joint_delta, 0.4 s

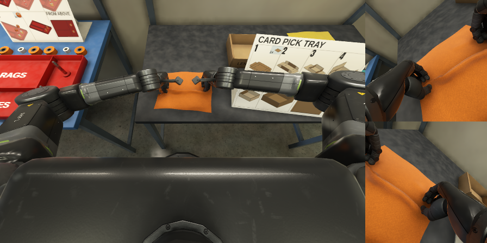R joints 69 40 -96 106 30 -59 80, 483 -113 14, 1 7 -100, 99 11 2, 12, tips 16 36 122, 21 63 124, 4 64 124, -13 61 121, -27 64 109. L joints 58 35 -82 106 25 -71 77, 476 85 14, 2 -7 -100, -100 3 -2, 13, tips 16 -35 123, 20 -63 124, 4 -64 124, -12 -62 122, -27 -63 110. Torso joints 326. Base. Head 0 66. Camera 59 0 573, 39 0 -92, 0 -100 0

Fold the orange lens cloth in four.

R497499498497502502500525t499485502i500510501m500509502r500511500l500512500 L497500499497502502499525t499516501i501489500m500491501r499488500l500489500
